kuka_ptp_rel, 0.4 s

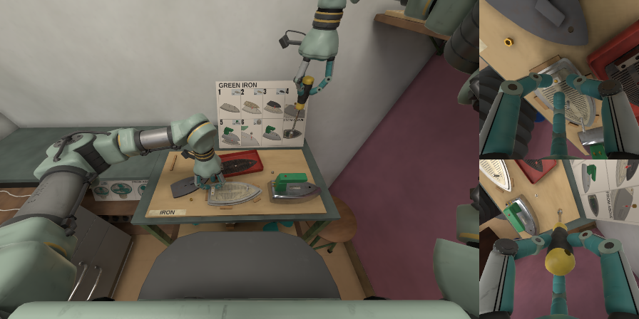R joints 124 21 -117 59 -96 117 -136, 594 -204 336, 0 0 -100, 61 -79 0, 25, tips 0 -20 144, 18 10 144, -17 10 144. L joints 77 30 -83 112 -136 114 45, 433 99 59, -4 -3 -100, 100 4 -4, 22, tips 0 20 146, 16 -10 146, -17 -9 146. Torso joints 387. Base. Camera 106 0 560, 67 0 -75, 0 -100 0

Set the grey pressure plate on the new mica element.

R: PTP_REL {A1 -0.05, A2 -0.08, A3 -0.02, A4 -0.14, A5 0.00, A6 0.03, A7 -0.08}
R: GRIP(9.6)
R: SET_middle({middle_x 1.1, middle_y 0.2, middle_z -1.0})
L: PTP_REL {A1 3.05, A2 -0.18, A3 0.02, A4 1.84, A5 0.16, A6 2.14, A7 0.86}
L: GRIP(25.3)
